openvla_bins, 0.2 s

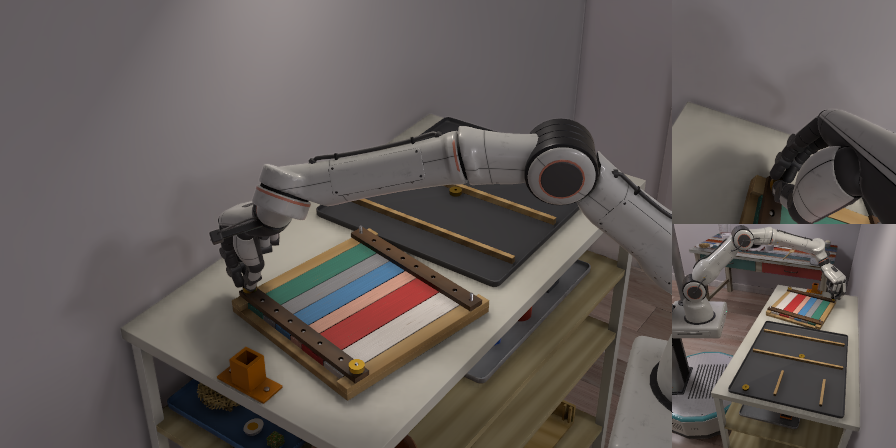R -156 98 1788, 2 81 58, -48 -51 72, 2, tips 20 57 173, 33 76 175, 9 84 177, -14 60 81, -31 59 74. Base. Camera 1132, -4 -83 -55

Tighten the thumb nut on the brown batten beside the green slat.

128 128 128 128 128 128 58 127 115 131 129 137 130 129 137 130 128 126 132 128 127 130 128 128 128
